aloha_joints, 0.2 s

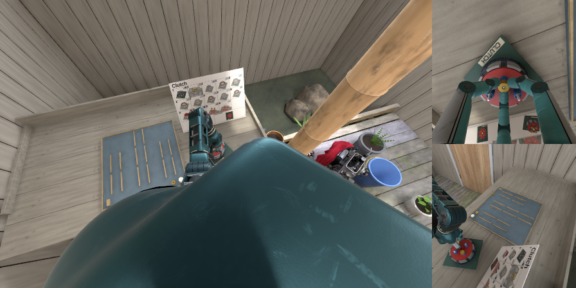R joints 48 27 64 -34 -114 -59, 311 -340 95, 0 0 -100, 100 7 0, 16, tips 0 -17 152, 14 8 151, -15 8 152. Torso joints 830. Base. Head -53 63. Camera 69 -51 885, 28 -36 -89, -79 -61 0
[0.837, 0.475, 1.112, -0.587, -1.988, -1.036, 0.11, 0.000, -0.017, 0.152, 0.014, 0.008, 0.151, -0.015, 0.008, 0.152, 0.830, 0.000, 0.000, 0.000, -0.918, 1.097]

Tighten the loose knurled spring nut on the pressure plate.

[0.834, 0.467, 1.129, -0.601, -1.981, -1.073, 0.09, 0.000, -0.017, 0.152, 0.014, 0.007, 0.151, -0.014, 0.008, 0.151, 0.830, 0.000, 0.000, 0.000, -0.916, 1.097]
